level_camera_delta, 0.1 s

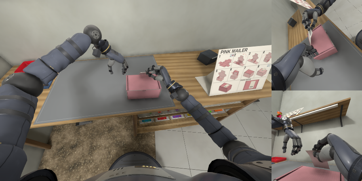R 73 393 448, -88 24 42, 4 -82 57, 0, tips 15 40 123, 23 52 125, 6 51 125, -10 43 56, -22 42 51. L -107 397 453, -14 99 -3, -98 -14 -17, 51, tips 15 -14 124, 21 -80 125, 4 -80 125, -12 -80 121, -28 -82 109. Base. Head -3 52. Camera 577, 0 78 62, 100 0 0

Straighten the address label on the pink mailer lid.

R500512497t500507497i499497498m499496498r500500500l500500500 L515502504500500500501t500501500m500500499l500500500 B500500500
